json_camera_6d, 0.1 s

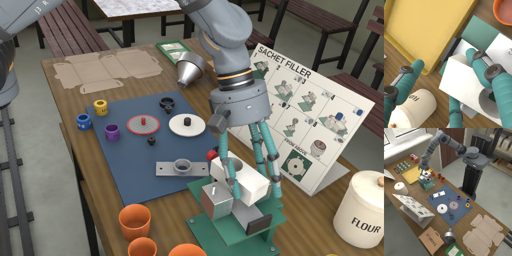R 128 111 677, 24 93 26, -96 27 -7, 72. Base. Camera 710, 7 -80 -60
{"arm": {"position": [0.128, 0.111, 0.677], "rotation": [0.138, 0.232, -0.963, -0.960, 0.270, -0.073], "gripper": 0.072}, "base": [0.000, 0.000, 0.000]}

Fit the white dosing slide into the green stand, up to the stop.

{"arm": {"position": [0.129, 0.111, 0.675], "rotation": [0.144, 0.232, -0.962, -0.958, 0.274, -0.078], "gripper": 0.032}, "base": [0.000, 0.000, 0.000]}
